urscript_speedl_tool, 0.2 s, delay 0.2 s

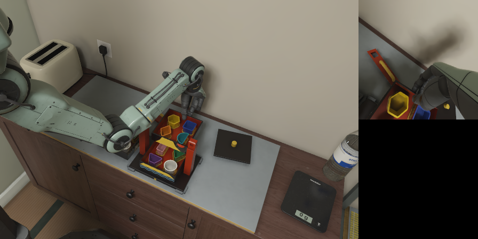R 88 854 840, -15 93 -34, 44 37 82, 1, tips 19 45 148, 31 64 150, 8 66 150, -14 52 67. Base. Camera 1798, 5 72 69, 100 -7 0

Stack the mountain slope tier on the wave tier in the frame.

speedl(in_tool([0.000, -0.006, -0.002, 0.00, 0.00, 0.00]), a=5)
rq_move(255)
set_thumb([0.000, 0.000, 0.000])
set_index([0.000, 0.000, 0.000])
set_middle([0.000, 0.000, 0.000])
set_ring([0.000, 0.000, 0.000])
set_base([0.000, 0.000, 0.00])
